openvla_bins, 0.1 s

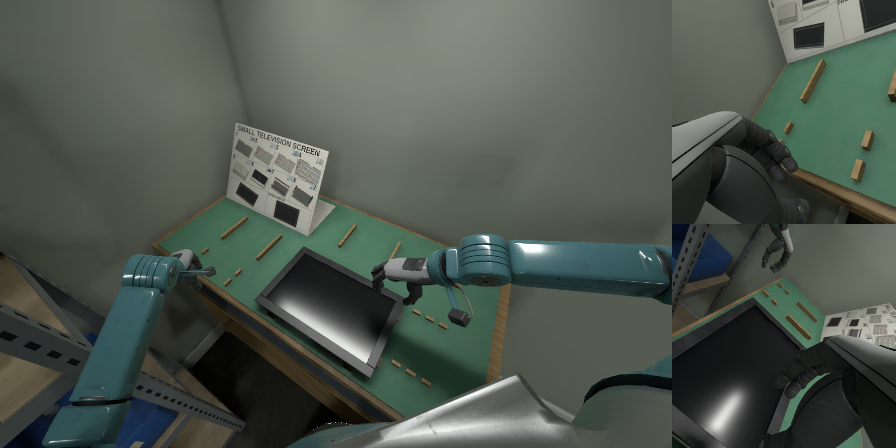R 131 158 555, -4 68 73, -85 -41 34, 50, tips 15 15 124, 24 79 125, 6 80 125. L -374 147 656, -2 67 74, 45 67 -59, 28, tips 15 -25 124, 24 -68 125, 7 -68 126. Base. Head -17 45. Camera 663, 0 -70 -71

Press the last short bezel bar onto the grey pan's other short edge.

128 128 128 128 128 128 135 128 128 128 128 128 128 128 128 128 128 128 128 128 128 128 74 128 128 128 128 128 128 128 128 128 128 128 128 128 128
